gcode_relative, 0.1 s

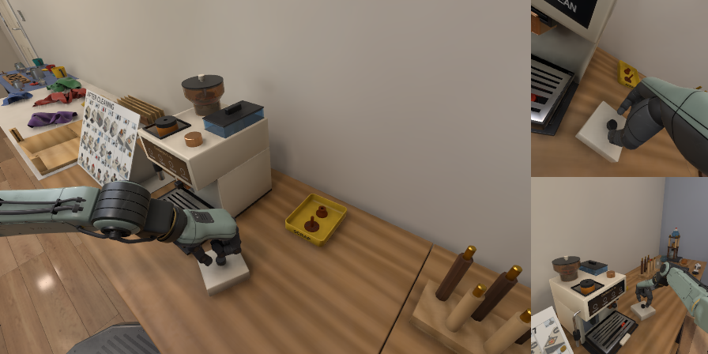R 349 -327 811, 3 -1 -100, 87 -50 3, 23, tips 19 27 149, 20 85 150, 8 52 90, -13 48 80. Camera 82 -630 1309, 68 42 -60, 49 -87 -6

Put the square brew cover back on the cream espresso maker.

G91 G1 X-0.1 Y-0.4 Z-6.9 A0.0 B0.0 C0.0 S16.4
M100 (index) 1.1 -3.2 0.1
